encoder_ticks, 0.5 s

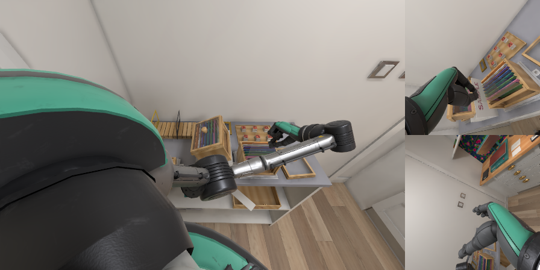R joints -2 39 48 122 -93 70 -97, 417 -383 556, 52 86 3, 82 -48 -32, 96, tips 15 -12 123, 21 106 124, 4 106 125, -13 107 122, -28 104 102. L joints 38 -8 -30 72 -40 -115 54, 511 133 229, -23 35 -91, -65 -75 -12, 0, tips 15 -39 125, 16 -52 126, 7 -44 67, -10 -42 59, -21 -39 54. Torso joints 449. Base. Head 45 46. Camera 57 57 669, 49 49 -72, 71 -71 0
2024,2497,2594,3439,992,2839,940,96,15,-12,123,21,106,124,4,106,125,-13,107,122,-28,104,102,2477,1956,1703,2868,1592,741,2666,0,15,-39,125,16,-52,126,7,-44,67,-10,-42,59,-21,-39,54,449,0,0,2048,2560,2575

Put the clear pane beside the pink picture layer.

2024,2497,2594,3439,992,2839,939,96,15,-12,123,21,106,124,4,106,125,-13,107,122,-28,104,102,2486,1981,1659,2846,1647,741,2717,0,16,-46,123,16,-51,125,7,-44,67,-11,-42,59,-20,-40,54,449,0,0,2048,2560,2575
